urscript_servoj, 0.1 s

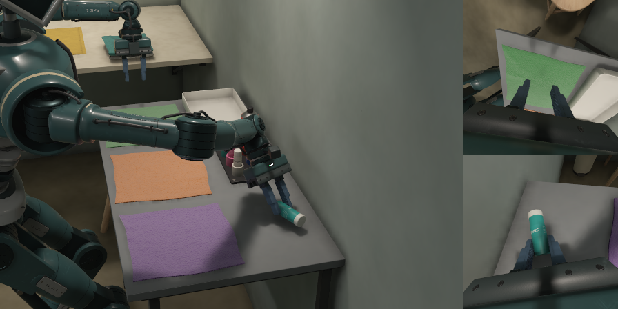R joints 87 36 -110 79 -122 89 -55, 561 -346 37, 15 -61 -78, -97 -25 0, 29. L joints 83 76 -84 100 -77 87 -77, 416 371 121, -5 -25 -97, 98 -17 -1, 42. Torso joints 317. Base. Camera -116 -1473 947, 37 78 -50, 91 -42 2
servoj([1.5145, 0.6270, -1.9176, 1.3750, -2.1216, 1.5578, -0.9604]) # right
rq_move(189) # right
servoj([1.4490, 1.3265, -1.4576, 1.7414, -1.3482, 1.5199, -1.3368]) # left
rq_move(158) # left
set_torso([0.317])
set_base([0.000, 0.000, 0.0000])

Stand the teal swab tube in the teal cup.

servoj([1.4973, 0.6094, -1.8941, 1.3400, -2.0676, 1.6418, -0.8467]) # right
rq_move(211) # right
set_base([0.000, 0.000, -0.0001])
